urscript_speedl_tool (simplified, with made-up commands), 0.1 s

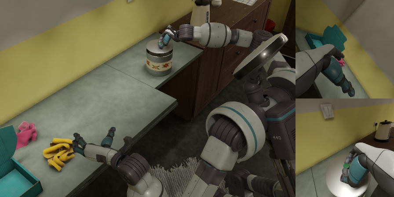R 72 1019 1742, -63 78 5, 5 -2 100, 6, tips 24 39 132, 27 76 134, 9 56 79. L -206 892 847, -21 20 96, 97 -6 22, 119, tips 21 13 152, 30 -130 154, 6 -130 154. Base. Camera 1205, 0 64 77, 100 0 0

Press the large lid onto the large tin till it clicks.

right: speedl(in_tool([-0.039, -0.001, 0.051, 0.00, 0.00, 0.00]), a=5)
right: rq_move(255)
right: set_thumb([0.000, 0.000, 0.000])
right: set_index([0.000, 0.000, 0.000])
right: set_middle([0.000, 0.000, 0.000])
left: speedl(in_tool([0.000, 0.000, 0.000, 0.00, 0.00, 0.00]), a=5)
left: rq_move(0)
left: set_thumb([0.000, 0.000, 0.000])
left: set_index([0.000, 0.000, 0.000])
left: set_middle([0.000, 0.000, 0.000])
set_base([0.000, 0.000, 0.00])
